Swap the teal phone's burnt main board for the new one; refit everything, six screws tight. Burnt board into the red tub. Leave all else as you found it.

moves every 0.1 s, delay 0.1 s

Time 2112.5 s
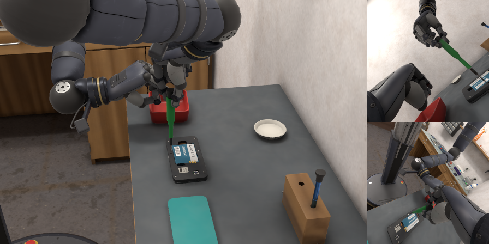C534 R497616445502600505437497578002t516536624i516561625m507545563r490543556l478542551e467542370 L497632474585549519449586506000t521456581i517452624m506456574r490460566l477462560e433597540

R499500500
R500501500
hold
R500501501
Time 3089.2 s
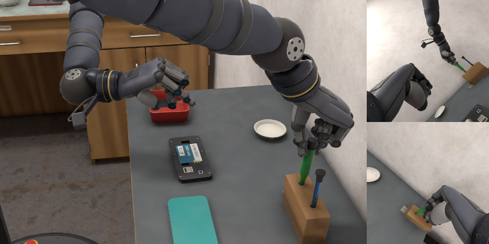C534 R555618407492600499597507524002t514534624i516559626m506545562r489542556l478542551e471530371 L506619445587549495453586520000t521456581i517452624m506456574r490460566l477462560e446594530

R500495500
R501490500
R501486500e502490499
R500485500
R501482500
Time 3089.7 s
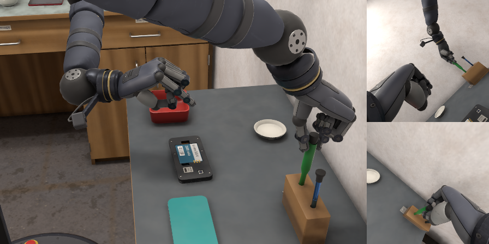C534 R555615407492600499597508524002t514534624i516559626m506545562r489542556l478542551e471528371 L506619445587549495453586520000t521456581i517452624m506456574r490460566l477462560e446594530

R501480500
R502478500
R502478501t505522491r500501500
R502478501
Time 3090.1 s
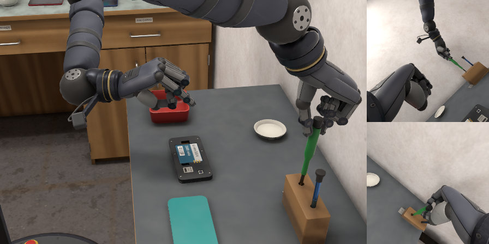C534 R555607407493600499597507524002t514534624i516559626m506545562r489542556l478542551e470524369 L506619445587549495453586520000t521456581i517452624m506456574r490460566l477462560e446594530

R501480501
R500487500
R500495500
hold
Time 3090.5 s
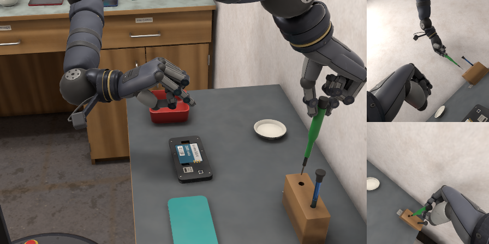C534 R556599407492600499597508524002t516535624i516559626m506545562r490543556l478542550e469520367 L506618445587549495453586520000t521456581i517452624m506456574r490460566l477462560e446594530

hold
Rl501499502
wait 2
Rl501498502
hold
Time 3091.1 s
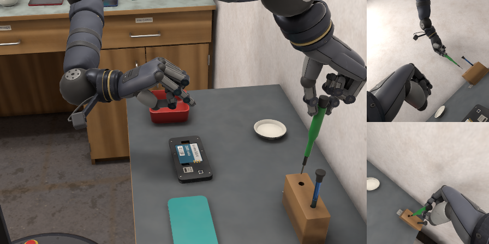C534 R556599407492600499597508524002t516535624i516559626m506545562r490543556l479539553e469520368 L506619445587549495453586520000t521456581i517452624m506456574r490460566l477462560e446594530

hold
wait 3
R490500504502484500500 L498505504500497500500
R480501507504468500500 L496510508500494500500
R475501508505461500500 L495512509500492500500
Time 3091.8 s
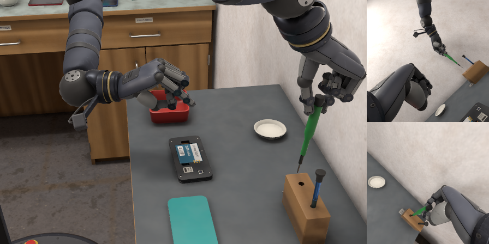C534 R553599408492600500592507539002t516535624i516559626m506545562r490543556l479539553e468521366 L505620446587549497452586519000t521456581i517452624m506456574r490460566l477462560e445594530

R474500508505460500500 L494512508500492500500
R474501509505460499500 L495513509500492500500
R475501510504459499500 L496513510500491500500
R476502510504459500500 L496512510500491500500
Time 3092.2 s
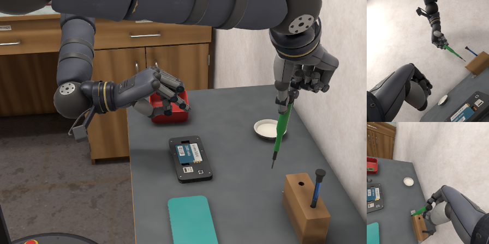C534 R542599412493600502555502583002t516535624i516559626m506545562r490543556l479539553e464530363 L503625450587549508450586513000t521456581i517452624m506456574r490460566l477462560e441595527

R475502510504459500500 L496513510500492500500
R475504510504459500500 L495513510500492500500
R475504510503459500500e512505518 L495512509500492500500
R475506510502460500500e514502519 L497507506500495500500
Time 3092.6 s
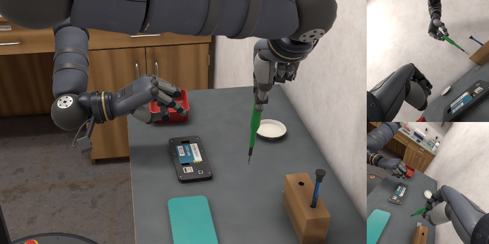C534 R532601416492600503498497600002t516535624i516559626m506545562r490543556l479539553e466536367 L501631455585549518449586507000t521456581i517452624m506456574r490460566l477462560e437596522

R476506509502460499500e513502519 L499503503
R476507510502459499500e512504520
R475508509502459500500e512502520
R475509509501460500500e511499518
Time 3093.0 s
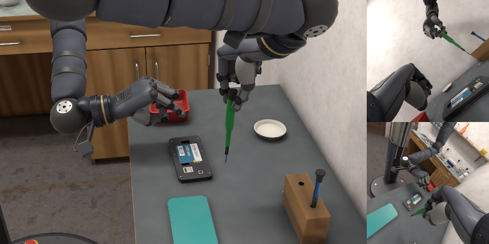C534 R520604421493600502436494576002t516535624i516559626m506545562r490543556l479539553e473538377 L501632456585549521449586505000t521456581i517452624m506456574r490460566l477462560e436596520

R476508509501460499500e510498516
R476508509501459499500e507500514
R475507509501460499500e506499511 L500499500
R475508510501460499500e505499510
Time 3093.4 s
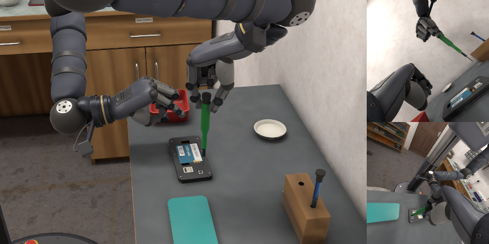C534 R510608425494600499404495526002t516535624i516559626m506545562r490543556l479539553e476537382 L501632456585549521449586505000t521456581i517452624m506456574r490460566l477462560e436596520

R477508509501461499500e505499510
R482510507501468500500e504501509
R489511504500478500500
R494510502500489500500
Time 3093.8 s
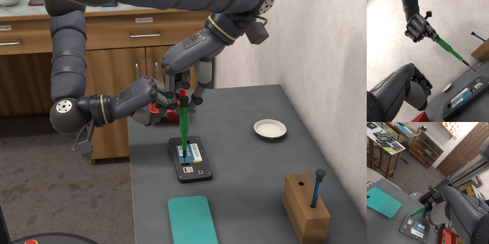C534 R503611428496600498402496482002t516535624i516559626m506545562r490543556l479539553e478537385 L501632456585549521449586505000t521456581i517452624m506456574r490460566l477462560e436596520

R498509500
R500506499500500500500
R500502500
hold
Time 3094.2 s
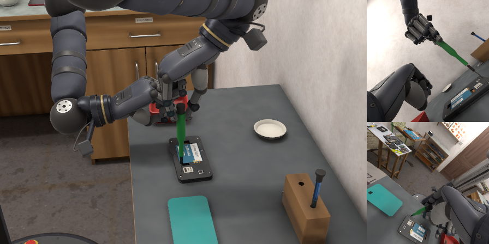C534 R502614428496600498403496476002t516535624i516559626m506545562r490543556l479539553e478539387 L501632456585549521449586505000t521456581i517452624m506456574r490460566l477462560e436597520

hold
R499503500
R499506499
R499505499
hold
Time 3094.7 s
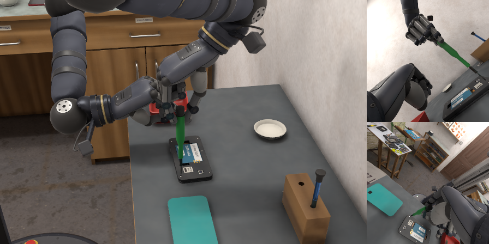C534 R501616428496600498403496476002t516535624i516559626m506545562r490543556l479539553e478539387 L501632456585549521449586505000t521456581i517452624m506456574r490460566l477462560e436597520

hold
hold
R500501501
R499502500
R499502500
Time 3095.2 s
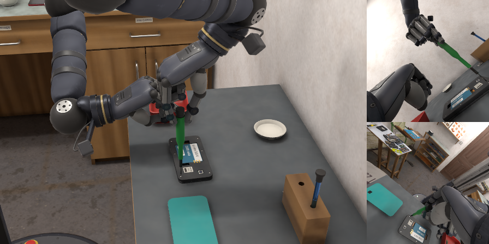C534 R501616428496600498403496476002t516535624i516559626m506545562r490543556l479539553e478540387 L501632456585549521449586505000t521456581i517452624m506456574r490460566l477462560e436597520

hold
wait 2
R500501500
R500502500
hold
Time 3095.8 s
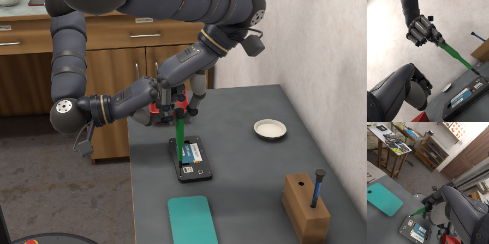C534 R501617428496600498403496476002t516535624i516559626m506545562r490543556l479539553e478540387 L501632456585549521449586505000t521456581i517452624m506456574r490460566l477462560e436597520

hold
R500502500
R500504500
R500505499
R500505499
R501505499500503500500
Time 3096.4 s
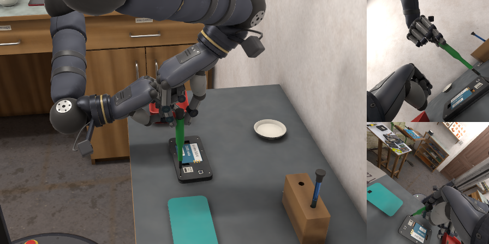C534 R501617428496600498403496476002t516535624i516559626m506545562r490543556l479539553e478540387 L501632456585549521449586505000t521456581i517452624m506456574r490460566l477462560e436596520

R501505499500507500500
R500505499500511500500
R500505499500514500500
R500505499500513500500
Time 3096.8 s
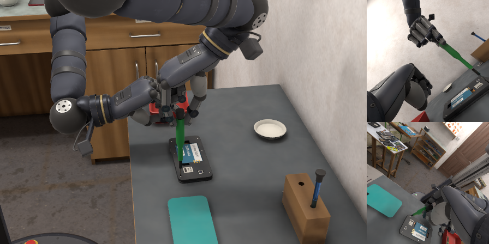C534 R501617428496600498401496485002t515535624i516559626m506545562r490543556l479539553e477541386 L501632456585549521449586505000t521456581i517452624m506456574r490460566l477462560e436597520

R500505499500510500500
hold
hold
hold
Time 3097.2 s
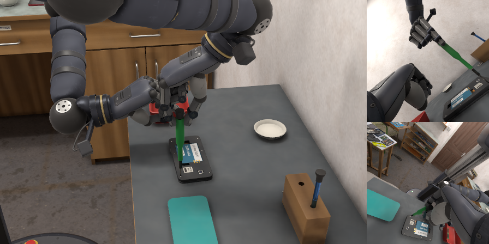C534 R501617428496600499400496499002t515535624i516559626m506545562r490543556l479539553e476542384 L501632456585549521449586505000t521456581i517452624m506456574r490460566l477462560e436597520

R500505498500504500500e499499498
R500505498500508500500
R500505498500512500500
R500505499500514500500
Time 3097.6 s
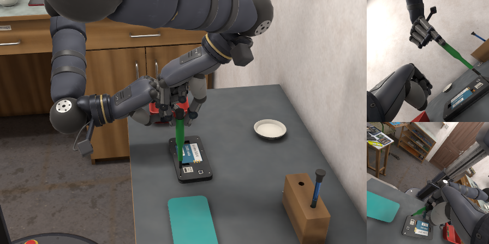C534 R501617428496600499400496504002t515535624i516559626m506545562r490543556l479539553e475541383 L501632456585549521449586505000t521456581i517452624m506456574r490460566l477462560e436596520

R500505499500512500500
R500505499500509500500
R500505499500506500500
hold
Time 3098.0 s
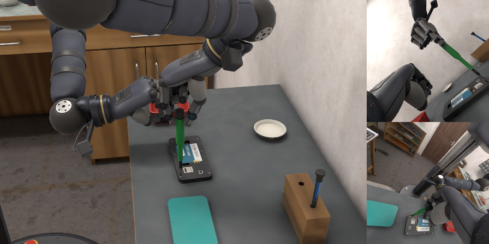C534 R501617428496600500402496521002t514535624i516559626m506545562r490543556l479539553e473542380 L501632456585549521449586505000t521456581i517452624m506456574r490460566l477462560e436596520

hold
R500505498500503500500
R500505498500507500500
R499505498500511500500
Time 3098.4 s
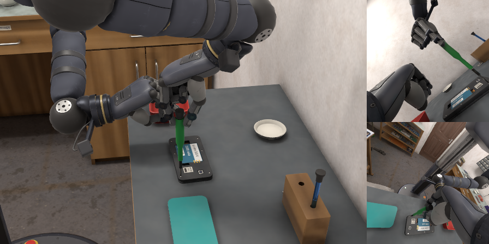C534 R501617427496600500403496526002t514535624i516559626m506545562r490543556l479539553e472542379 L501632456585549521449586505000t521456581i517452624m506456574r490460566l477462560e436596520

R499505499500514500500
R500505499500513500500
R500505499500510501500
hold
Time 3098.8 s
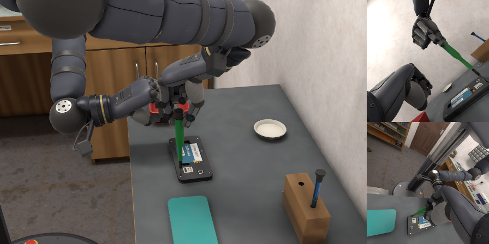C534 R501617427496600501409496541002t513535623i516559626m506545562r490543556l479539553e470543376 L501632456585549521449586505000t521456581i517452624m506456574r490460566l477462560e436596520

R500505499500502500500
hold
hold
R500505498500503500500e499498498
